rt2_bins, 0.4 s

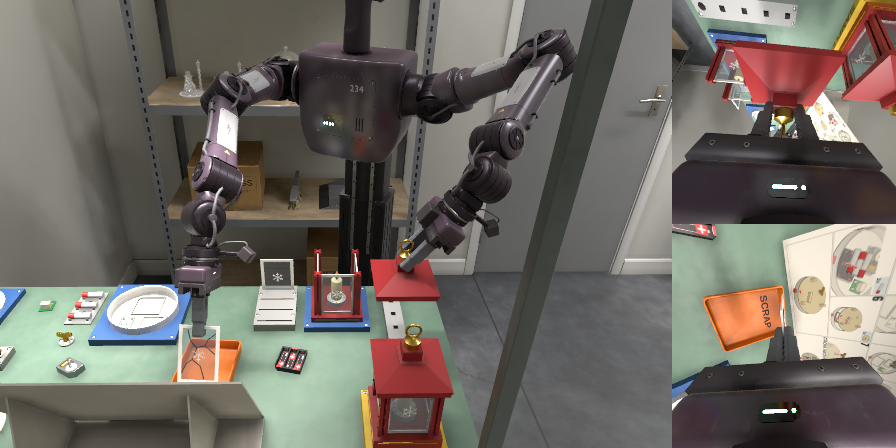R 771 -41 1033, 47 16 -87, 82 27 50, 1. L 548 287 1139, 23 -56 -80, 92 39 0, 31. Base. Camera 1329 441 1676, -80 -31 -51, -37 93 2

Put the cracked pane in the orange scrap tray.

0 129 127 119 128 127 128 255 128 128 128 128 128 128 254 128 128 128
